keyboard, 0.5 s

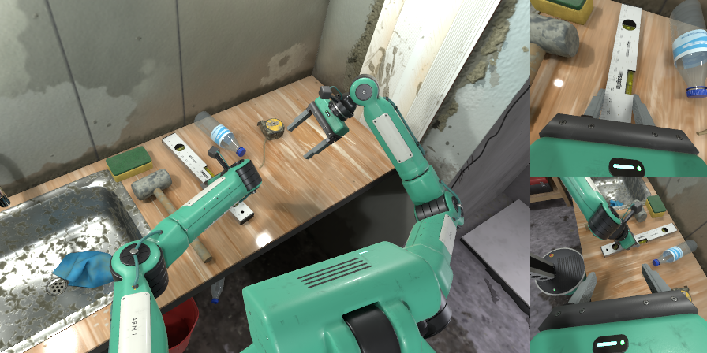R 177 793 757, -65 74 -20, -45 -16 88, 85. L -55 1006 764, -44 77 47, 74 1 67, 50. Camera 1925, 8 78 62, 99 -10 0

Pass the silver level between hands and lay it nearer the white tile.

L> d7 r87 s9 e6 x10
